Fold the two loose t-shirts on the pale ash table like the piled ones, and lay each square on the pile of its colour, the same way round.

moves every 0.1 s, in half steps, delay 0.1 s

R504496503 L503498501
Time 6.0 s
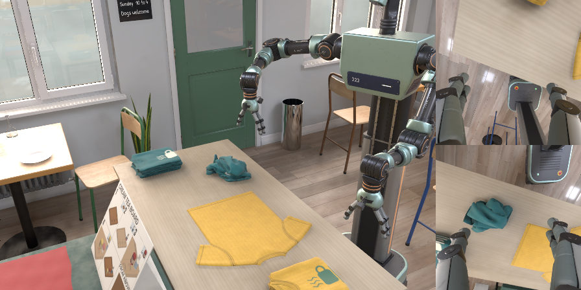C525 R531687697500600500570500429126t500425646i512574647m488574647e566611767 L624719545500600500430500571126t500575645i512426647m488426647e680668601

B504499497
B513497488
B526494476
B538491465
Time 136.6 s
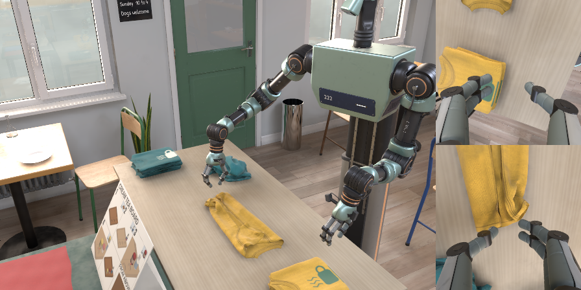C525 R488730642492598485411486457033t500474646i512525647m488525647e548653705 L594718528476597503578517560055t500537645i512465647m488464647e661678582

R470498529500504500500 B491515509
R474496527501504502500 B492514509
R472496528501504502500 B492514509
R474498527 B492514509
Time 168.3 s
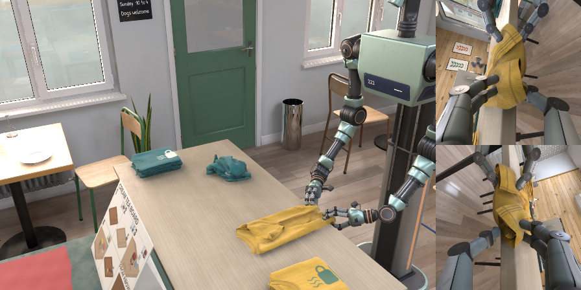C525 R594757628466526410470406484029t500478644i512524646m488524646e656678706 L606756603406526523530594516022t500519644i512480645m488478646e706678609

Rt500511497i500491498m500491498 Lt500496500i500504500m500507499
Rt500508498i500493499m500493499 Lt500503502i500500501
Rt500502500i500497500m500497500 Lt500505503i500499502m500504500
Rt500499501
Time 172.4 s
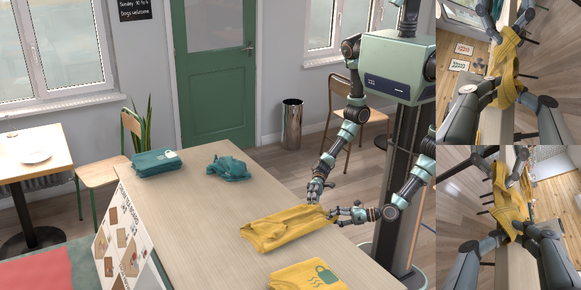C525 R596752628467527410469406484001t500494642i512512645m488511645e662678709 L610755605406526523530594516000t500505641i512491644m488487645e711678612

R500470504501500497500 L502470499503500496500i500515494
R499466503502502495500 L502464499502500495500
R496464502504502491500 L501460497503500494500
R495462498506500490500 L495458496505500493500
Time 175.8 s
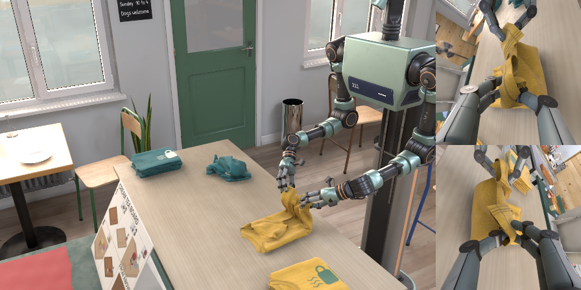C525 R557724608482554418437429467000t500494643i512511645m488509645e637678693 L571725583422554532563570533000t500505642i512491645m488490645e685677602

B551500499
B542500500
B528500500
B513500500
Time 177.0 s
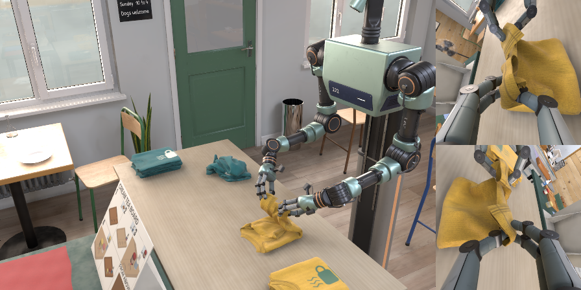C525 R540724600482554418437429467000t500494643i512511645m488509645e620678684 L554724574422554532563570533000t500505642i512491645m488490645e669677593

hold
hold
hold
hold
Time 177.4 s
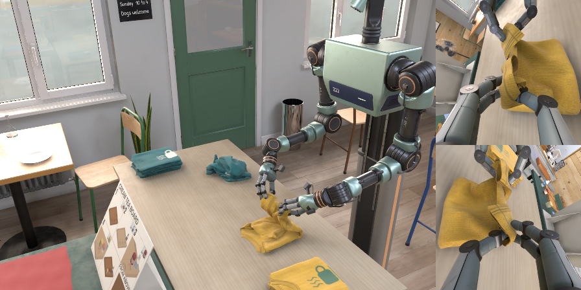C525 R540724600482554418437429467000t500494643i512511645m488509645e620678685 L555724574422554532563571533000t500505642i512491645m488490645e669677593

hold
hold
hold
R497502499503500496500 L497502499502500495500
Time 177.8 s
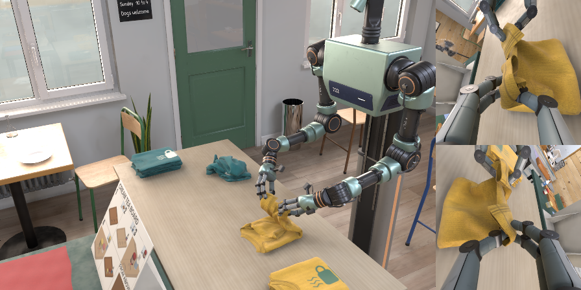C525 R540724600482554418437429467000t500494643i512511645m488509645e620678685 L555724574422554532563571533000t500505642i512491645m488490645e669677593

R491506496504500491500 L493506495505500488500
R486510491506500486500 L489510492508500485500
R485514490509500484500 L489514492511500483500
R483514489511500483500 L487516493512500480500
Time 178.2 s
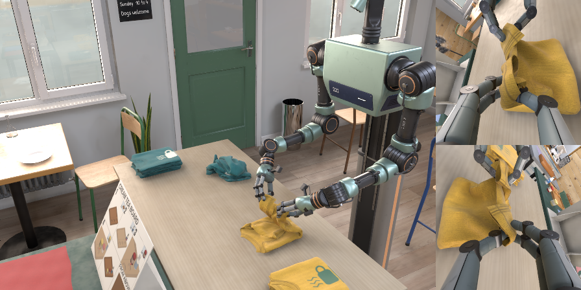C525 R538726598487559420431437464000t500494643i512511645m488509645e615678682 L553727573428560535569562537000t500505642i512491645m488490645e664678590

R484514491510500481500 L486516491511500478500
R484516491511500478500m500486494 L486516491512500476500
R482518491511500478500 L485518492514500475500
R481520490513500477500 L485518492514500475500
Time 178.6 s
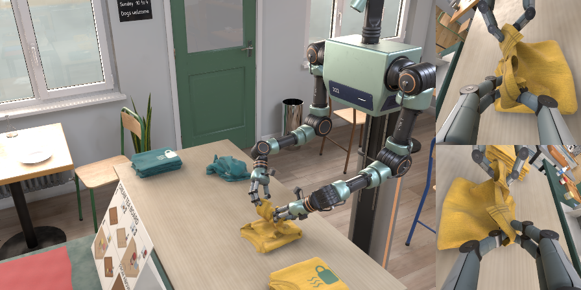C525 R534730596496566425423450460000t500494643i512511645m488508645e605678678 L549731572439568541579546541000t500506642i512491645m488490645e655678584

R483520489513500477500i500484493 L486520491512500476500
R484520491513500477500 L489520492512500476500
R485522492513500477500 L489520492512500476500
R486522491512500476500 L490520494512500476500
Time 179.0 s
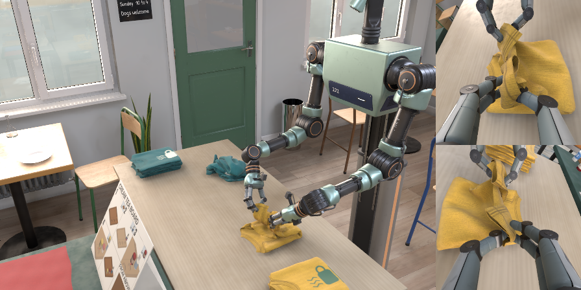C525 R530735594508572432416468456000t500494643i512510645m488508645e594677672 L547736570451574547585527545000t500506642i512492645m488490645e645676577

R487522493513500477500 L490522494511500478500
R488520495512498480500 L492520493510500481500
R491518496510500481500 L493518495510500481500
R491514496509500484500 L495514496509500484500
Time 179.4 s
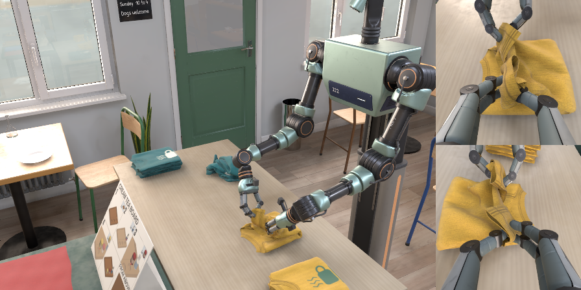C525 R528740593520576438412485454000t500494643i512510645m488508645e583673667 L545741569463576553588510546000t500506642i512492645m488490645e635673571

R494512497509500486500 L496510497507500487500
R497506499 L499506498
R501502502503500496500 L500500500501500497500
hold
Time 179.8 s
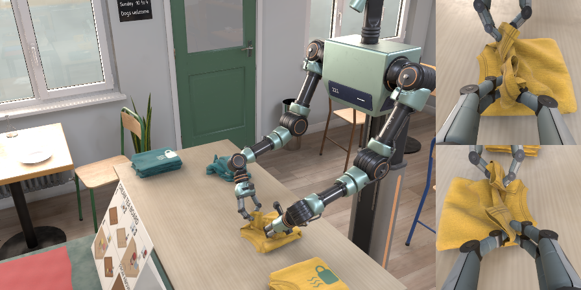C525 R527742592525576441412493454000t500494643i512510645m488508645e578670664 L544743568467576556588504547000t500506642i512492645m488490645e631671568

R501496502
hold
hold
hold
L503498501
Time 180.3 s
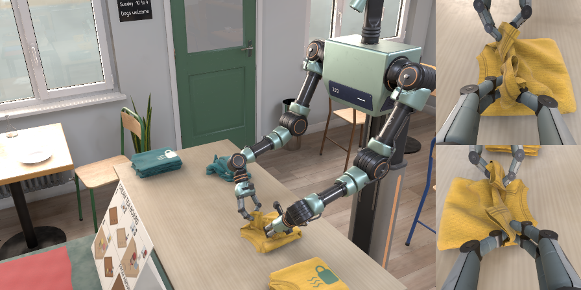C525 R527742592525576441412493454000t500494643i512510645m488508645e577670664 L544742568467576556588504547000t500506642i512492645m488490645e631671568

R501496502
hold
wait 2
R503502501504500500500 L503502501497500495500
R503504501508500498500 L503504501497500490500
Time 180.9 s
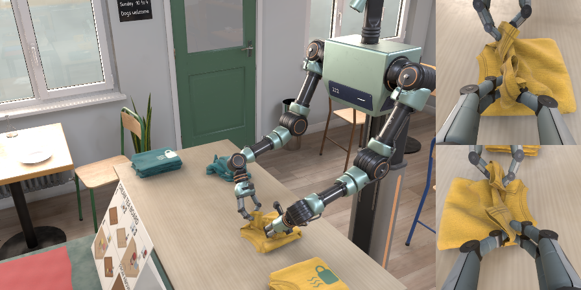C525 R527742592525577441412493454000t500494643i512510645m488508645e577670664 L544742568468577556588503547000t500506642i512492645m488490645e631671569

R504506503513500495500 L503506501495500487500
R504508503516500496500 L503508501494500485500
R505508502514500497500 L504508503495500487500
R503506501512500496500 L504506503496500488500m500515493
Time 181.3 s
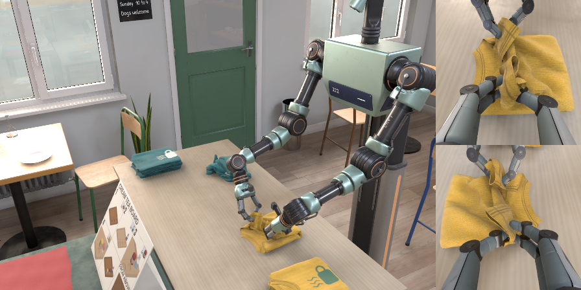C525 R527744592527581448412500453000t500494643i512509645m488508645e576668661 L544744568475581553588496547000t500506642i512492645m488490645e627669569

R501502502t500511494i500490496m500491496 L503504501498500492500t500490495i500511495m500511495
R497500499t500499500i500499500m500501500 L497500499t500502500i500500499m500501499
R495498498t500489503i500507502m500509502 L495498496t500511503i500492501m500494501
R492496497t500489503 L494498497t500512503m500494501
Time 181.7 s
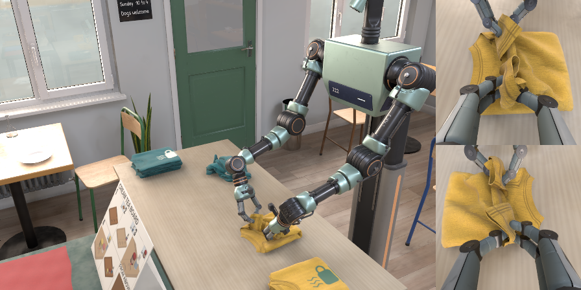C525 R527745592529583451412503453000t500493643i512510645m488508645e573667659 L544746568479583552588493547001t500507642i512491645m488489646e624668568

R494496497t500484502i500511501m500512501 L493496495t500515503i500488501m500490501
R494496497t500494501i500505501m500505501 L492496497t500508502i500493501m500494501
R494496497t500493500i500507500m500507500 L494496497t500507500i500493500m500493500
R494498497501500502500t500497500i500504500m500504500 L492496497i500496500
